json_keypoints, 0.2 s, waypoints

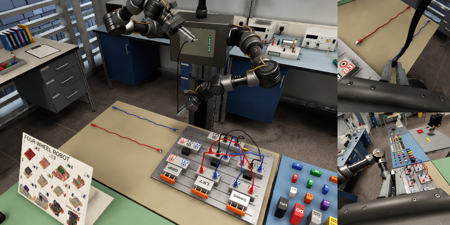R 487 69 564, 12 86 -50, 99 -14 0, 11. L 475 4 121, 26 -65 -71, -93 -37 0, 13. Base. Camera 1432 354 940, -72 -31 -62, -37 93 -4
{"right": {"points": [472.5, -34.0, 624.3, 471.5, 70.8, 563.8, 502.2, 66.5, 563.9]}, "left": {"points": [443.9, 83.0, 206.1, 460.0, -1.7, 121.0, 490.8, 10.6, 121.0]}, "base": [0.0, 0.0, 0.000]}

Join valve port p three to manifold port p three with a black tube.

{"right": {"points": [472.5, -34.3, 622.8, 476.9, 69.7, 562.3, 496.8, 67.3, 562.9]}, "left": {"points": [443.1, 82.6, 212.5, 466.1, 0.6, 127.4, 485.0, 8.4, 127.4]}, "base": [0.3, 0.0, 0.000]}
